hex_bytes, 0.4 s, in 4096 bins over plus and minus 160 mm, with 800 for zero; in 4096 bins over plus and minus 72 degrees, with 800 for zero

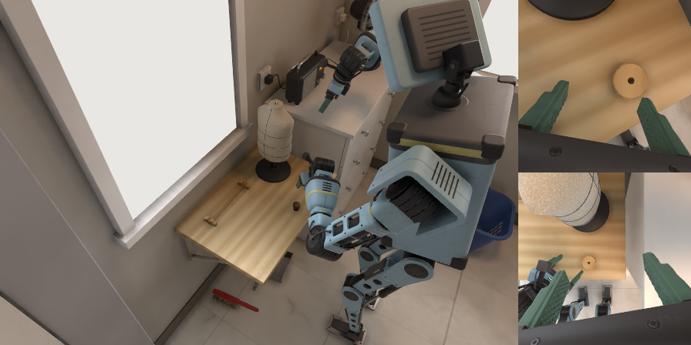R 258 754 1101, -31 94 13, 38 0 93, 84. L 208 1070 962, -14 89 42, 95 0 31, 79. Base. Camera 1865, 0 72 69, 100 0 0

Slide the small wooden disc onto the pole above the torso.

8008008008008008003CF8B69B78D37D182287E492800800800
